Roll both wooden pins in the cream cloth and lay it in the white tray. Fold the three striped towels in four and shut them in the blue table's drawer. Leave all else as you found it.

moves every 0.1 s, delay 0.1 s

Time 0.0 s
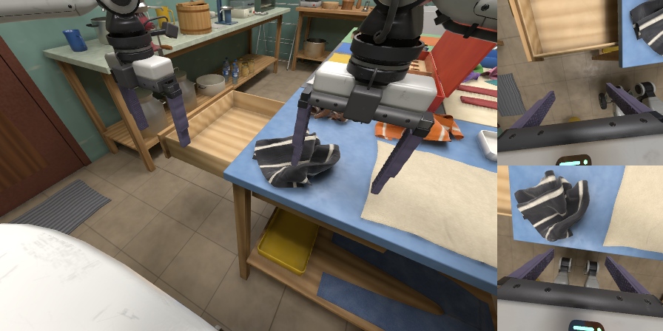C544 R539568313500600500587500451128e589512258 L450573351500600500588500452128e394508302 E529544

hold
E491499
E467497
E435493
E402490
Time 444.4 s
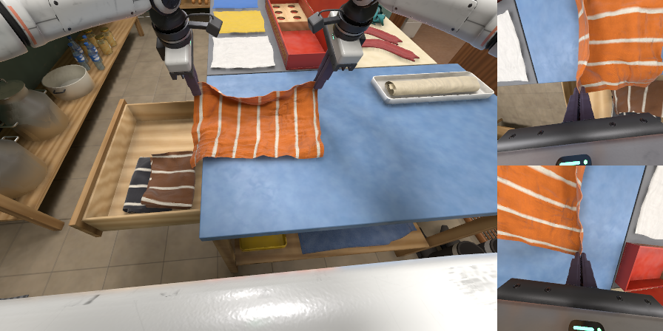C557 R552594383495596529491471595002e597530301 L464594375500596529510529405002e420525295 E495556

R500498495500502500500e504494498 L499498496e496495497
R501497492501502499500 L498497494501502501500e493493497
R501496490501502499500 L497496493
R500495489500503499500 L496496492500502500500
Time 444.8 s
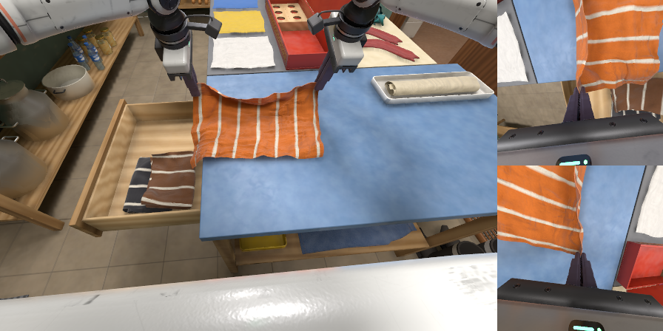C557 R552593380497595530494470595002e599528300 L463592373499595530507530405002e417523293 E495556

R500496488 L497496491500503501500
R500496488500502499500 L497496491
R500496488501502500500 L497496491500502501500
R500497487501502500500 L497497490
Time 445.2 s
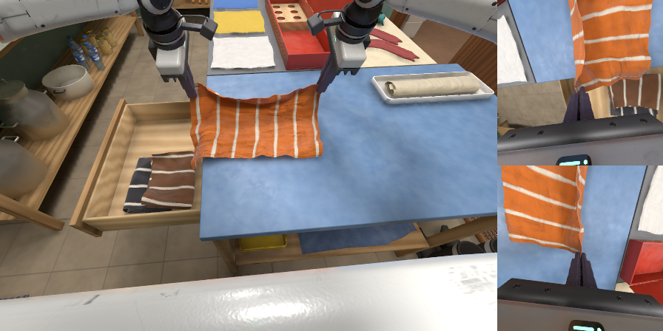C557 R552591375499595530497469595002e602527298 L461591369499595530503530405002e413521292 E495556

R499498487 L498498490501501500500
R499500487 L497499490
R499500487 L497500489
R499501487 L498501488
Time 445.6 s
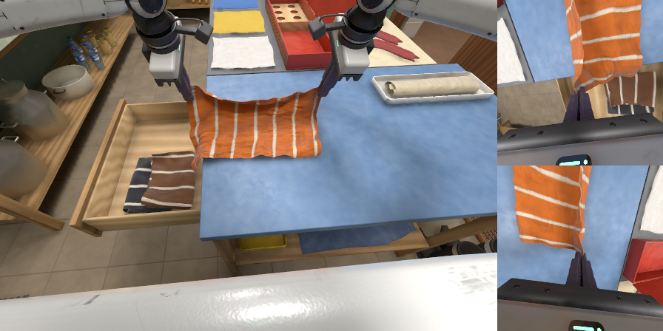C557 R552590369499595531498469595002e606527295 L460590364499595531502531405002e409520289 E495556

R499501486501500500500 L499501487501500500500
R499501485 L498501487
R498501485501500500500 L499500487e492494494
R498502486 L499501487501500500500
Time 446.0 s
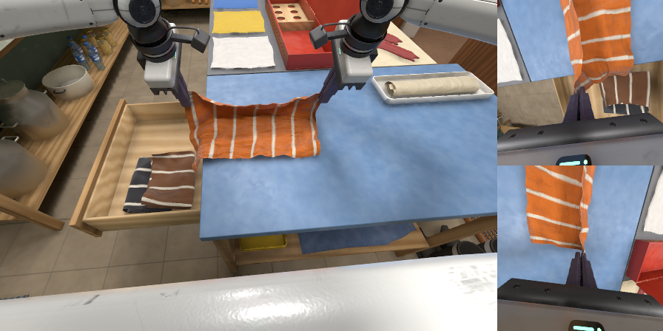C557 R551591363499595533498467595002e610527293 L460590358499595532503532405002e405519287 E495556

R499502485 L499501487
R499502485501500500500 L499501488
R499503487e508497493 L499502488501500500500
R499504488501500500500 L499503488
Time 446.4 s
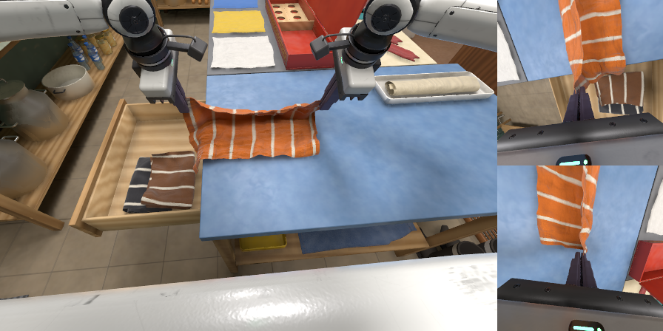C557 R551592357499594534498466594002e612527291 L460591353499594534502534406002e402518285 E495556

R499503488 L499504489501500500500
R500505488501500500500 L500505490
R500507488501500500500 L500506489501501500500
R500508489501500500500 L500507489502501500500
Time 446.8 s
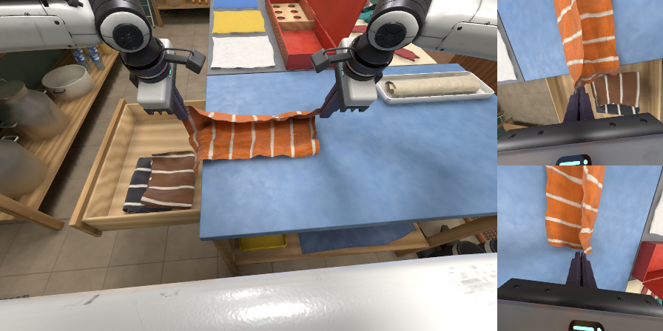C557 R551593351499594535498465594002e615527289 L459593349499594535503535406002e399518283 E495556

R500508489501500500500 L500508490
R500509490502500500500 L500509491501500500500
R500509490 L500509491501500500500
R500509490501500500500 L500508491502500501500
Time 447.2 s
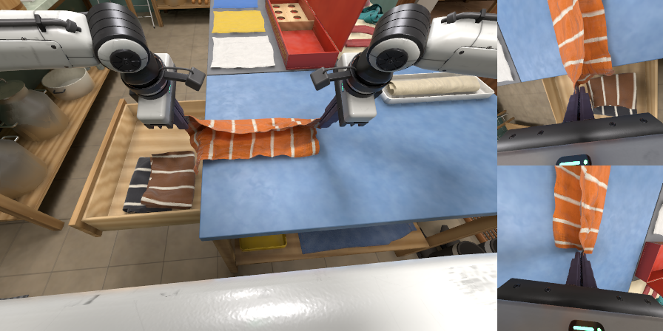C557 R550597347499593537498463593002e617529287 L459596344500593537502537407002e396519282 E495556

R499508491502500500500 L500508491
R500508491 L499508492501500500500
R500509491501500500500 L499509492502500500500
R500509491502500500500 L500509491502500500500e497501498
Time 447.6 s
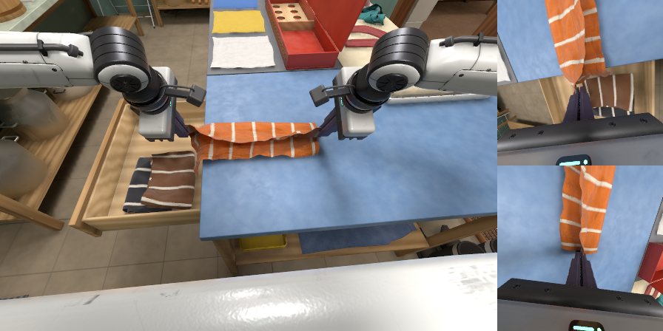C557 R550602342499592540498460592002e619531285 L459600340499592540502540408002e394521280 E495556

R500509492 L501509492e498501499
R500510492501500500500 L501508493501500500500e498502499
R500510492502500500500 L500510493502500500500
R500508492 L500508494
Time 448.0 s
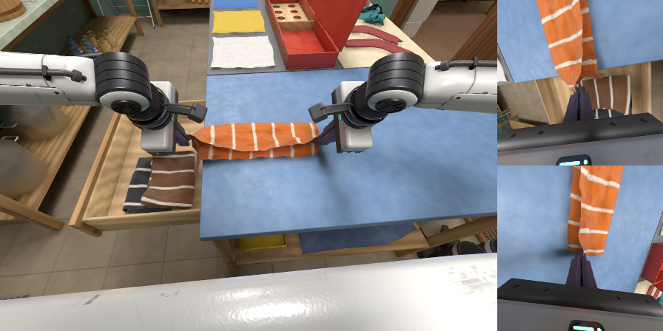C557 R550605339499591542498458591002e620532284 L459604337499591542502542409002e394522280 E495556

R500507493501500500500 L500507494501500500500
R500506495501500500500 L499506495501500500500
R500505496 L500505496501500500500
hold
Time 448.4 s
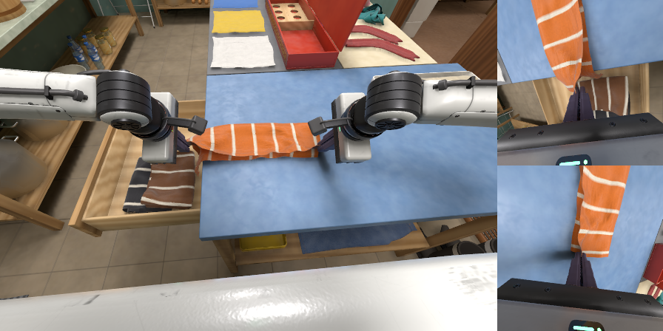C557 R550608336499590543498457590002e621534283 L459607334499590543502543410002e393524280 E495556

hold
L500500500
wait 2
R499500500498500500500
R497500499495500500500
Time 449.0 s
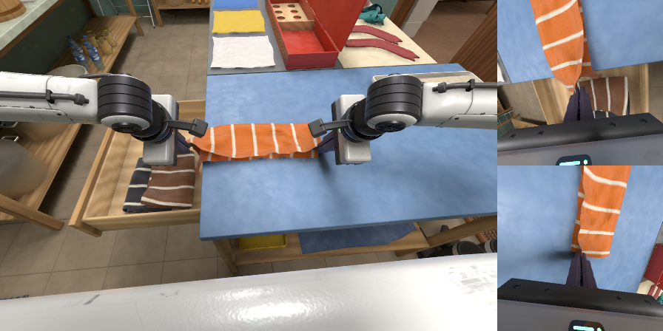C557 R550609336499590543498457590002e621535283 L459607334499590544502544410002e393524280 E495556

R496500499493500500500
R495500500492500500500
R494499499491500500500
R494499498491500500500
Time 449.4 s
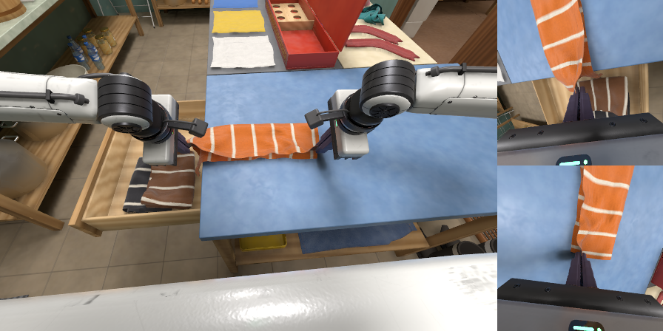C557 R549609335499594534498466594002e618534285 L459607334499590544502544410002e393524280 E495556

R496500499492500500500e491494508
R497501499493500500500
R498502499493500500500
R499504499493500500500
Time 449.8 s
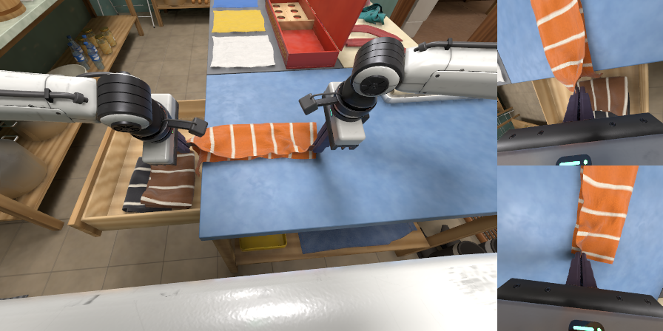C557 R547608335499598521498479598002e614531290 L459607334499590544502544410002e393524280 E495556

R499506500494500500500
R499507500495500500500
R500507499496500500500 L500500499
R500507499
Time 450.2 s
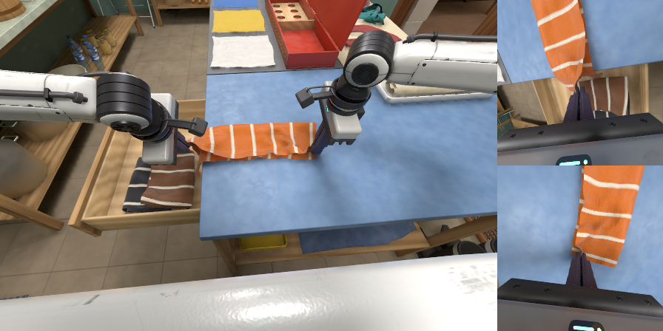C557 R546610335499599513498487599002e612532291 L459607334499590544502544410002e393524280 E495556

R500507499498500499500 L501501500
hold
R502507499
R503507499
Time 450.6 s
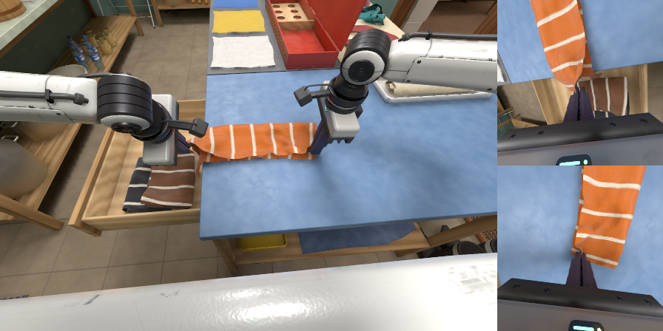C557 R546610335500599511498489599002e611532292 L460607334499590544502544410002e393524280 E495556

R505507499
R507507499
R508507499
R509507499 L501500501
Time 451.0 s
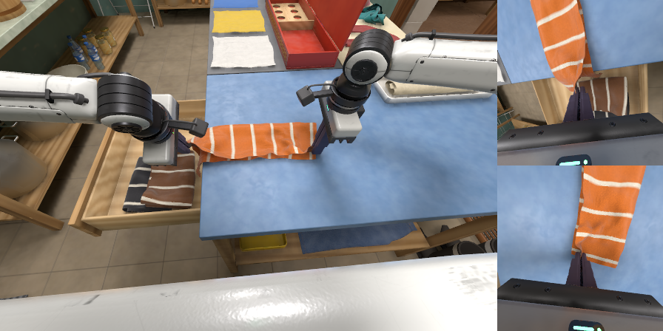C557 R547610335499599511498489599002e613532291 L460607334499590544502544410002e393524280 E495556

R509507499
R509507500
R509507500 L501500501
R508506499 L502500501
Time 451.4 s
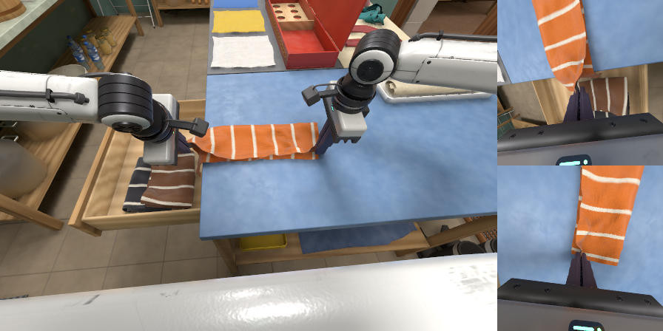C557 R549610335499599511498489599002e614532290 L460607334499590544502544410002e393524280 E495556

R506505499 L503500500
R506504500 L503500500
R507504500 L504500501
R507504500 L505500501
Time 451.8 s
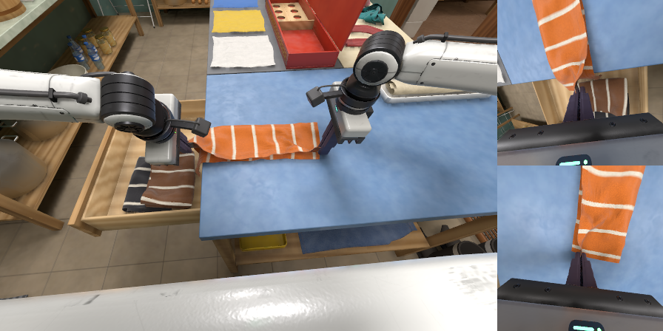C557 R552611335499599511498489599002e615533288 L461607334499590544502544410002e394524281 E495556

R507503500 L505500500
R507503500 L505500500
R507503500 L506500501
R507503500 L506500501
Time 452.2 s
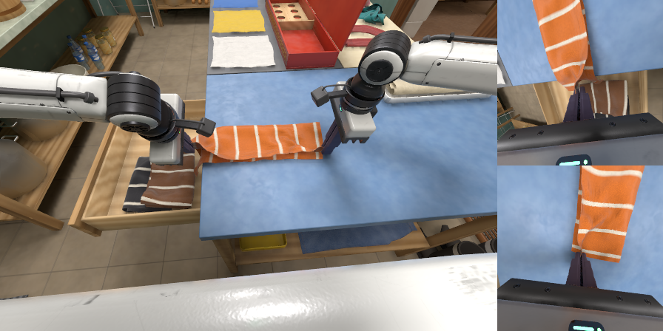C557 R554611336499599510498490599002e617533287 L463607334499590544502544410002e396524282 E495556

R507504500 L505500501
R506504500 L505500500
R505503500 L505500500
R505503500 L504500501
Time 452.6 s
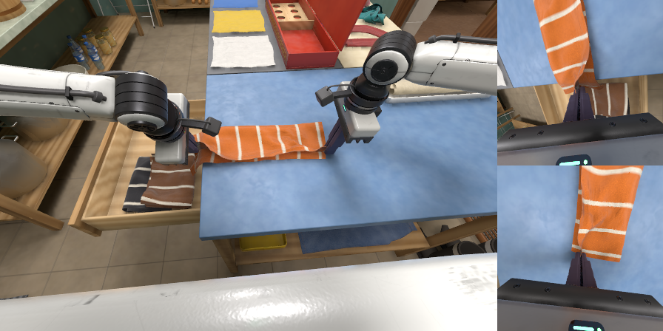C557 R556611336499599511498489599002e618533286 L466607334499590544502544410002e398524284 E495556

R505503500 L503501501
L502501500
R503503500 L501500500
hold
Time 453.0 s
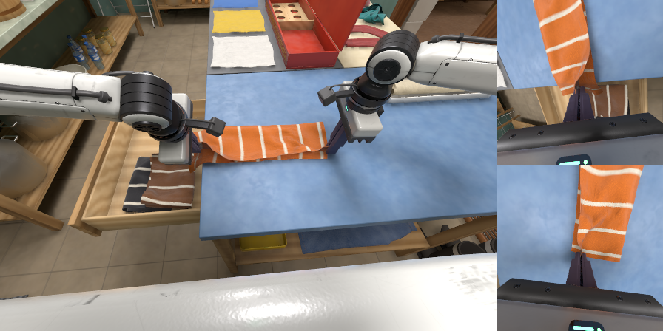C557 R557611336499599510498490599002e618533286 L467607334499590544502544410002e399524284 E495556

L501500501
hold
hold
hold
R501503499502500499500 L499500499
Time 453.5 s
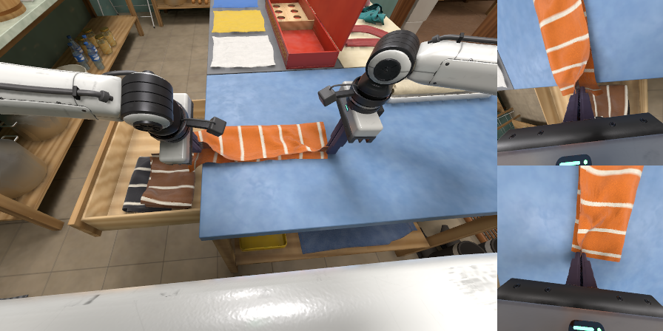C557 R557611336499599510498490599002e618533286 L467607334499590544502544410002e399524284 E495556

R500502499505500500500 L498500499
R499501500507501500500 L497501499
R497500500508500500500 L497501498
R496499500509500500500 L496501497
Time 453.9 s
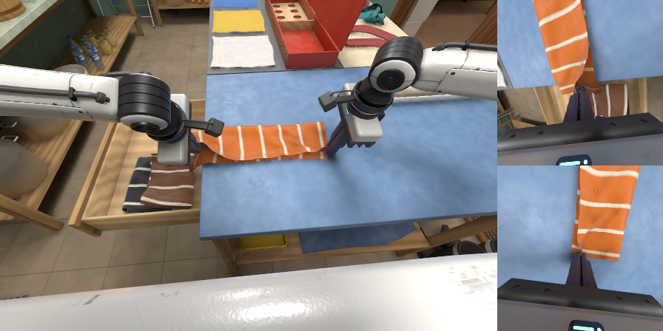C557 R556611336499598520498480598002e620533284 L466607333499590544502544410002e398524284 E495556

R495498500510500500500 L495500497e496496497
R495497500511500500500 L496500498
R496496500510500500500 L496500498
R497497500509500500500 L496501497
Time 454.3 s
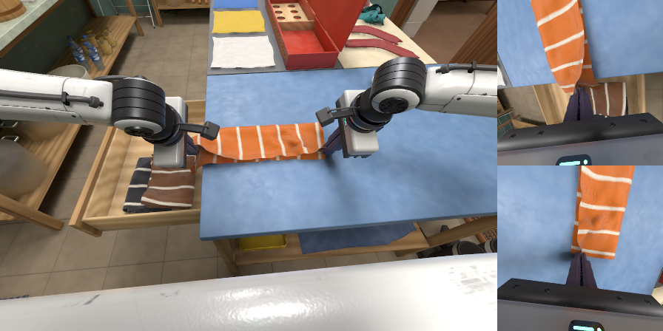C557 R554610336499594535498465594002e622534281 L464608332499590544502544410002e396524282 E495556

R496497500508500500500 L497501497
R497498499506500500500 L498501497
R499499499503500500510 L499500498500500500510
R500500498501500500505 L499500499500500500505
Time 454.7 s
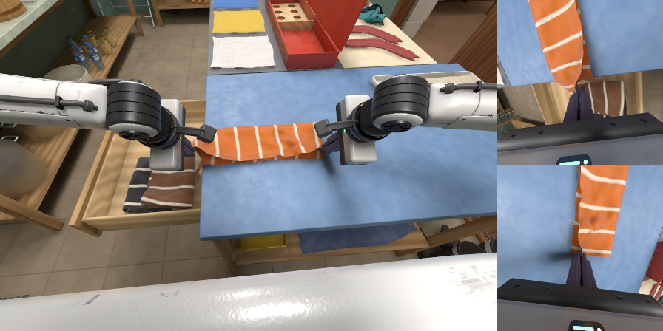C557 R553609335499590543498457590002e623535280 L463608331499590544502544410002e395524282 E495556

R500500498501500500507 L500500499500500500507
R500500498 L500500498
L500500498500500500508
R500500498500500500508 L500500499
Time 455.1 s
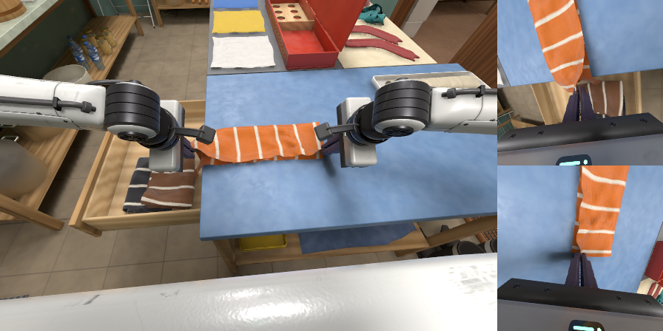C557 R553609335499590544498456590004e623535280 L463608330499590544502544410004e395524281 E495556

R500500498500500500511 L500500499500500500510
R501500498 L501500498
R501500497 L500500497
R500500496 L500500496
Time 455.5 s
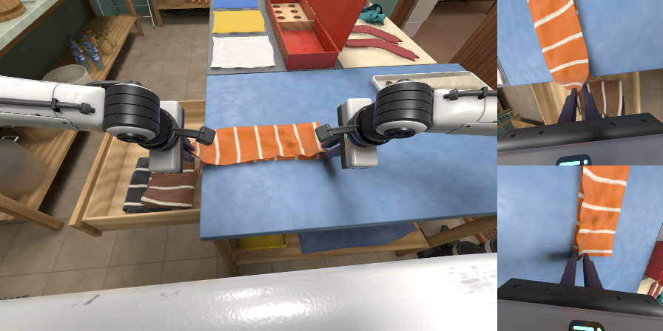C557 R553609334499590544498456590015e623535280 L463608330499590544502544410015e395524281 E495556

R500500495 L500500495
R500499493 L500499493
R501498491499500500503 L500498491500500500503
R501497491 L500498491
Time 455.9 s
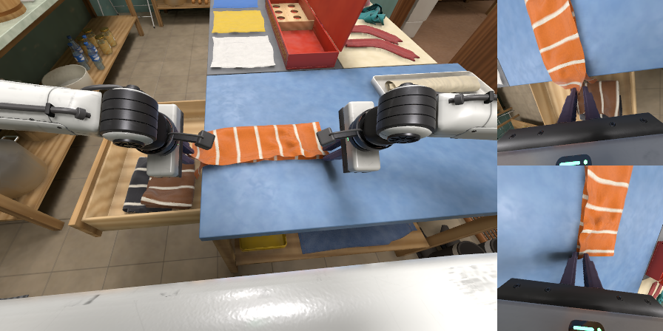C557 R553609331499590544498456590015e624535279 L463607327499590544502544410015e394524281 E495556

R501497492500500500500 L500498491
R500497494e503496498 L499498492
R500497496e501495499 L498498495500499500507
R501496498 L497497497500499499500
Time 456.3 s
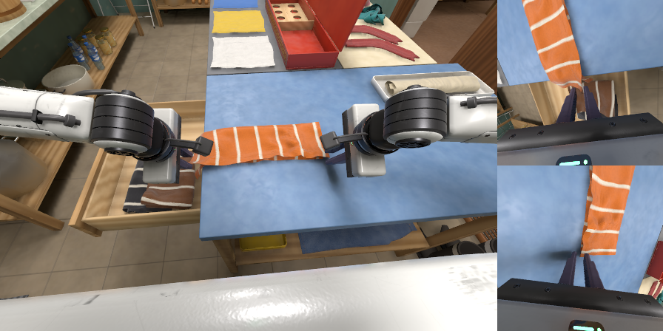C557 R554607328499590544498456590018e625534277 L463607323499590544503544410022e393524280 E495556

R501494499499500500504 L497496498500499497503
R501492500 L495494498500497494500
R502491500498500500500 L493492498500495492504
R504489500497500501500 L492491498500494490500
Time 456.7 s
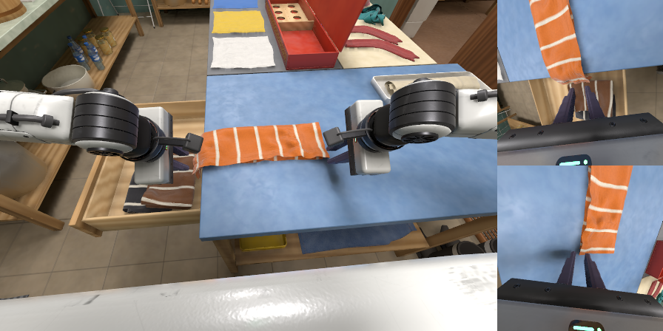C557 R554604327499591542498458591022e626533276 L460604322504590544510544411029e387524275 E495556

R505488500497500501504 L491490498499493489504
R504488500497500500500 L491490498499493488500
R504487500497500500500 L491490499500492487503
R505487500497500501500 L490492499499491487500
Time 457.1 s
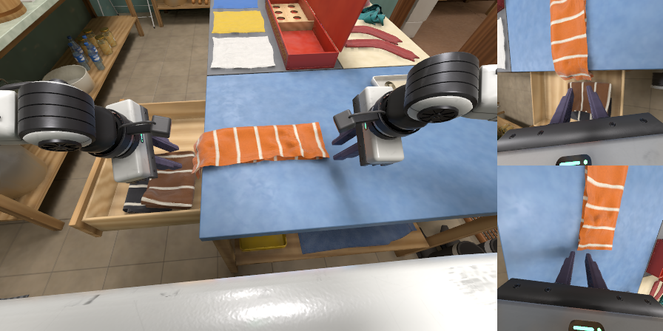C557 R556599327498592538498462592026e627531275 L457600322514588544525540412036e380525266 E495556

R506488500497500501504 L491493499499491488504
R505490500 L493495499499492488500
R504491499498500500500 L493497499498492489500
R505491500498500500500 L494498500498492491500
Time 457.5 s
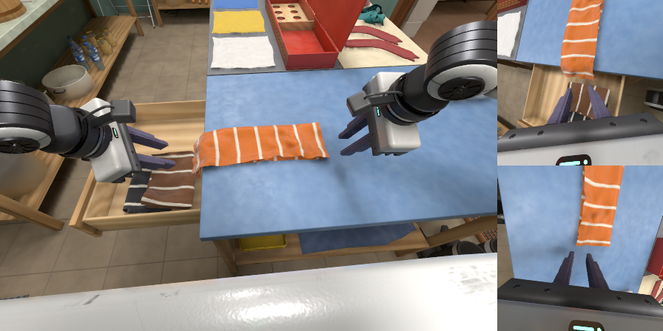C557 R558594327497594535499465594030e628530272 L453597321525585546544532416040e372528254 E495556

R506492501498500501504 L495499501498492491505
R507493500 L496501500496492491500
R506493500 L495501500495491491500
R507492500499500500500 L495501501495491490500
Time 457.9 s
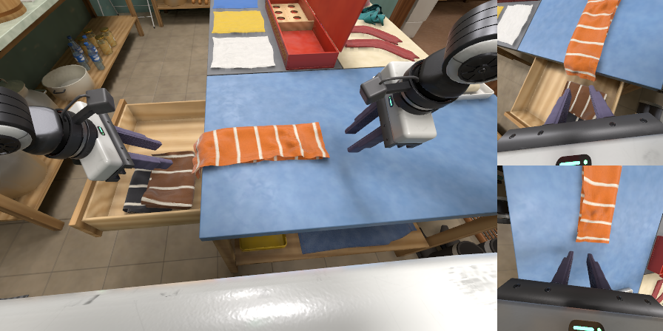C557 R561590327496594533499467594034e630529269 L451597321532584545560519422045e369531247 E495556

R508492500498500501504 L496502502494491490505
R508493501 L496503502493490490500
R508494501499499501500 L496503502493490490500
R509493500 L495503502492490489500
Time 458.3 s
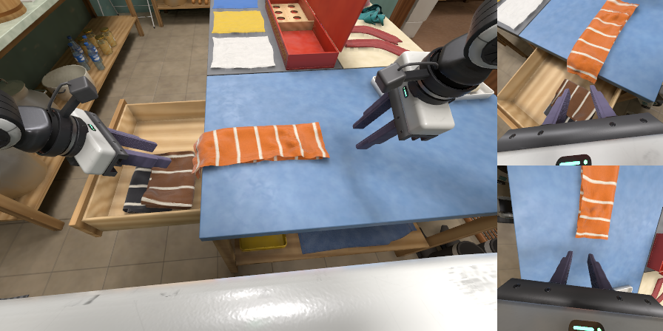C557 R565587327495595530499469595038e631529266 L449598322538582542573501431050e368532243 E495556

R509492500499500500503 L496503502492490489505
R509493501498500500500 L496503503491490489500
R510494501498500501500 L497503503491490489500
R510494500 L497504503491490489500
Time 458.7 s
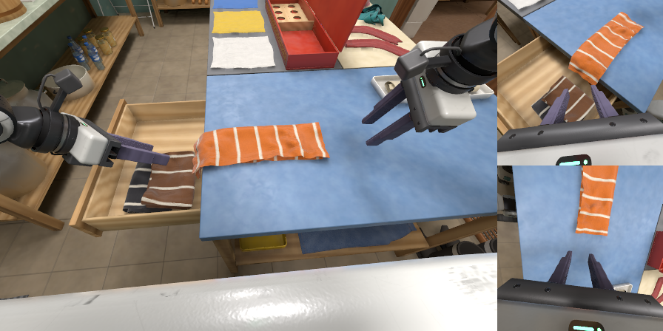C557 R568584328494596529499471596041e632528264 L447599323545581538580482443055e367533242 E495556

R510493500499500501504 L497504503491489489505
R509493501e501500496 L496504503490489489500e500499499
R509494501e502498494 L496504503490490489500
R510495500499500501500 L497503504491490489500
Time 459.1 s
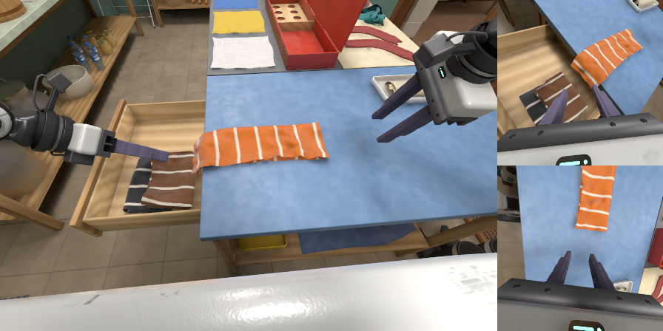C557 R573581328493596527499473596045e634529261 L446601324553577534583460461060e367534241 E495556

R510494500499500501504 L497504504491490489505
R510494501 L498503504491491489500
R509495501499500500500 L498503504491491490500
R509495500499500501500 L498503504491491490500
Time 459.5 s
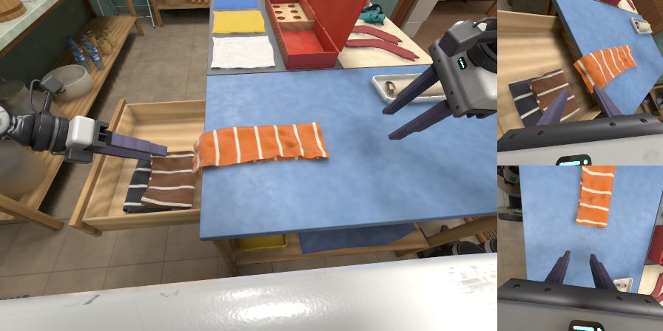C557 R577578328492596526499474596049e635528259 L444602326561572532579442480065e367536241 E495556

R509495500499500501504 L497503504491491490505
R509495501 L497503504492491491500
R508495501 L498503504492492491500
R507496500 L498503504493493491500
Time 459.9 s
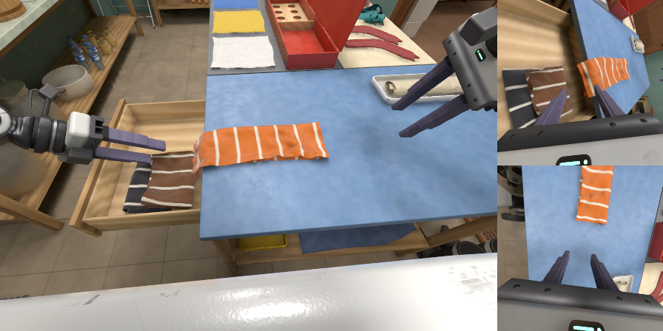C557 R581576328491596525499475597053e636529257 L443604328567567532571429499070e367537241 E495556

R507496500499500501503 L498503503494493492505
R507496501 L498502503494493493500
R506497501 L498502504494493493500
R505498500 L499502503495494494500
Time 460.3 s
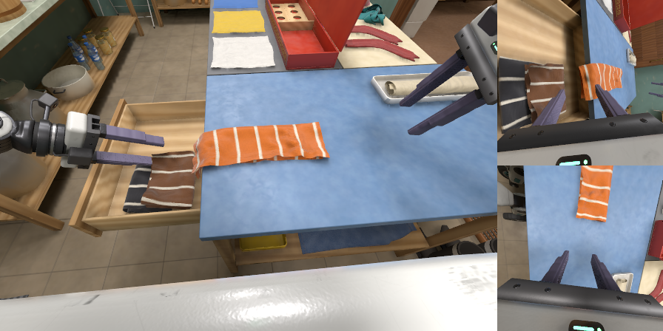C557 R584574329490597524499476597056e636529255 L442605330572561533559421516075e367540241 E495556

R505498500500500500504 L498501503496495495505
R504497500 L498501502496496495500
R503498500499500500500 L499501501497497496500
hold
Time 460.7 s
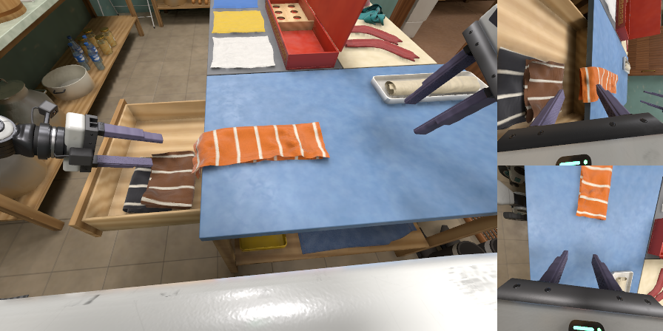C557 R586573328489597523499476597060e636529255 L442605331574557534552418524080e368541241 E495556

hold
R500500500
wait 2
R496503502
R492505504499499500500
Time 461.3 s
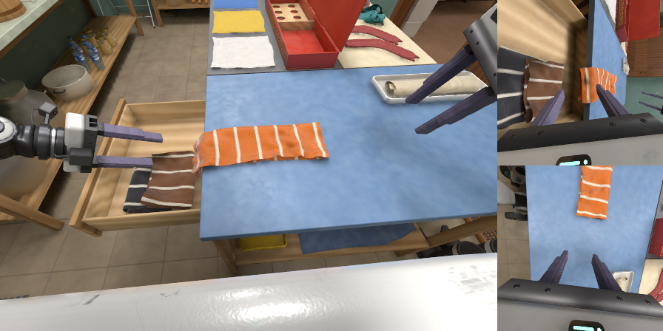C557 R586573329489597523499477597060e636529255 L442605331574557535552418524080e367541241 E495556

R488507506497499499500
R486508507497499498500
R484509507497499498500
R482510507497499499500
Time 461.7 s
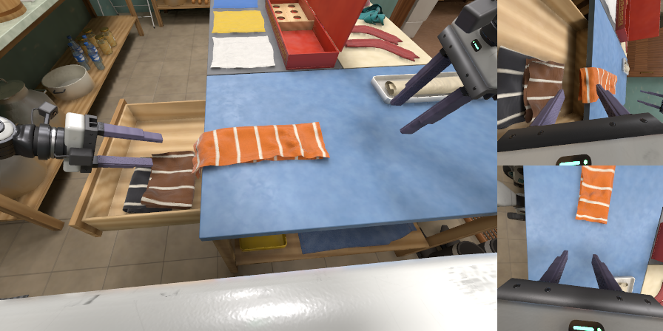C557 R581577331491598519497480598060e634528261 L442605331574557535552418524080e368541241 E495556

R480511509496499498500
R479512510496499498500
R479513510496499498500e485494524
R479512509497499498497
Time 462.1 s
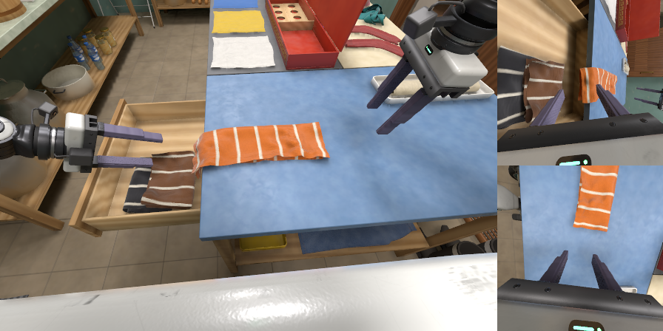C557 R570583336494599512495488599060e627525274 L442605331574557535552418524080e367541241 E495556

R478512509497499498500
R478514510496499498500
R479514510496499498500
R480514508497498499500
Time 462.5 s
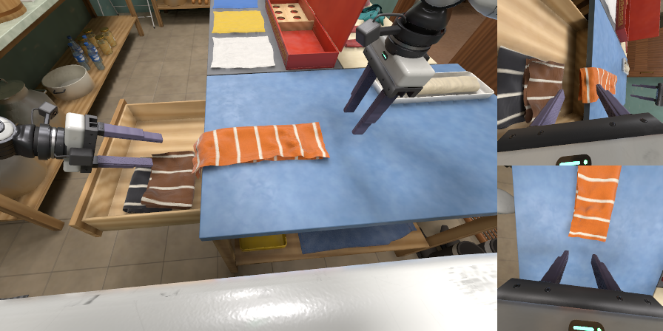C557 R561589340498600506493494600057e618525285 L442606331574557535552418524080e367541241 E495556

R481513508497498499500
R482514508497499499500
R483514507498500499500
R485513505499500499500
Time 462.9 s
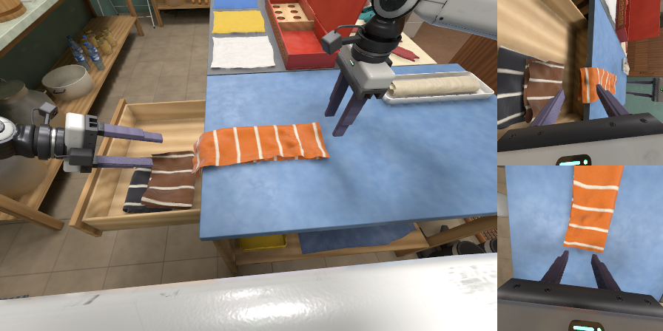C557 R554594343499600501492499600057e611526291 L442606331574557535552418524080e368541241 E495556

R488512504499499499500
R491513504
R492514503
R493514501e494501504
